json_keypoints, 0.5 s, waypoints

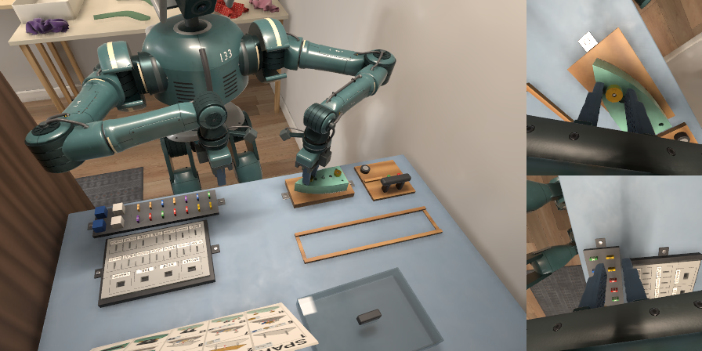R 359 -42 152, -1 -1 -100, 100 0 -1, 23. L 382 214 74, 0 0 -100, -54 84 0, 29. Base. Camera 893 -123 743, -63 24 -74, 35 94 0
{"right": {"points": [360.2, -41.0, 271.6, 338.1, -41.7, 151.8, 380.8, -41.7, 151.5]}, "left": {"points": [381.4, 214.5, 193.9, 368.2, 235.2, 73.9, 395.0, 193.7, 73.9]}, "base": [0.0, 0.0, 0.000]}

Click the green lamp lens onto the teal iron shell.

{"left": {"points": [387.9, 252.6, 224.5, 374.4, 265.6, 104.4, 402.0, 238.8, 104.6]}, "base": [0.1, 0.1, 0.000]}
